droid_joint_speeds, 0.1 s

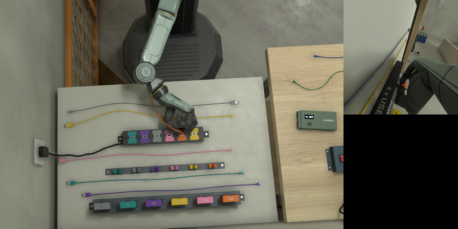R joints 23 -6 94 73 -62 -158, 596 -8 892, 93 -1 -37, 3 100 5, 0, tips 21 42 129, 24 70 131, 8 54 76, -14 51 68. Torso joints 733. Base. Camera 797 -62 2269, -20 2 -98, 6 100 0

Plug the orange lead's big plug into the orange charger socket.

[0.02, 0.02, -0.06, 0.11, -0.02, -0.04, 1.00, 0.000, 0.000, 0.000, 0.000, 0.000, 0.000, 0.000, 0.000, 0.000, 0.000, 0.000, 0.000, 0.000, 0.000, 0.000, 0.00]
